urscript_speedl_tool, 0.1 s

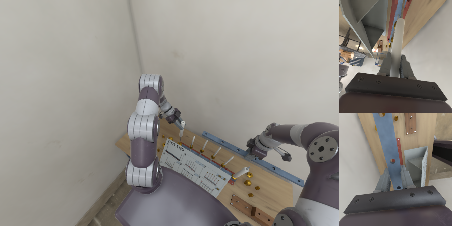R 415 612 237, 0 100 0, -55 0 -83, 30. L 85 659 454, 63 70 -34, 48 0 88, 25. Base. Camera 974, 0 76 65, 100 0 0

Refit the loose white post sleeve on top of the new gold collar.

speedl(in_tool([-0.003, 0.000, 0.000, 0.00, 0.00, 0.00]), a=5) # right
rq_move(255) # right
speedl(in_tool([0.132, 0.003, 0.128, -0.06, 0.01, -0.02]), a=5) # left
rq_move(255) # left
set_base([0.000, 0.000, 0.00])
